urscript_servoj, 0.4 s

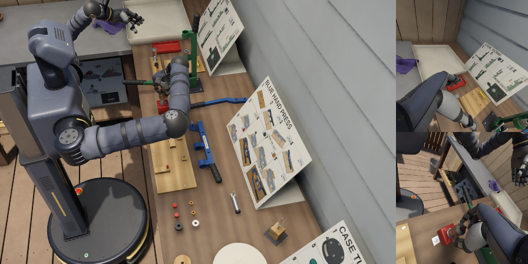R joints 98 12 -93 86 126 -65 -53, 433 101 109, 0 -2 -100, -50 86 -2, 22, tips 16 21 124, 15 72 126, 7 44 69, -10 41 60, -22 40 55. L joints -14 69 59 139 66 -95 111, 412 412 259, 68 -41 -61, -42 -90 13, 96, tips 15 12 123, 21 -106 124, 4 -106 125, -13 -107 122, -28 -104 102. Torso joints 612. Base. Camera 217 -1044 1172, 21 62 -75, 95 -31 1
servoj([1.7169, 0.2008, -1.6304, 1.5007, 2.2049, -1.1339, -0.9170]) # right
rq_move(197) # right
set_thumb([0.016, 0.021, 0.124]) # right
set_index([0.015, 0.072, 0.126]) # right
set_middle([0.007, 0.044, 0.069]) # right
set_ring([-0.010, 0.041, 0.060]) # right
set_little([-0.022, 0.040, 0.055]) # right
servoj([-0.2393, 1.2107, 1.0217, 2.4243, 1.1524, -1.6570, 1.9295]) # left
rq_move(0) # left
set_thumb([0.015, 0.012, 0.123]) # left
set_index([0.021, -0.106, 0.124]) # left
set_middle([0.004, -0.106, 0.125]) # left
set_ring([-0.013, -0.107, 0.122]) # left
set_little([-0.028, -0.104, 0.102]) # left
set_torso([0.612])
set_base([0.000, 0.000, 0.0000])

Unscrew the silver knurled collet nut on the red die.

servoj([2.0312, 0.2613, -1.9510, 1.8235, 1.9388, -0.5919, 0.0275]) # right
rq_move(195) # right
set_thumb([0.015, 0.021, 0.124]) # right
set_middle([0.007, 0.044, 0.074]) # right
set_ring([-0.010, 0.041, 0.065]) # right
set_little([-0.022, 0.040, 0.058]) # right
servoj([-0.2382, 1.2138, 1.0218, 2.4222, 1.1538, -1.6577, 1.9301]) # left
set_torso([0.611])
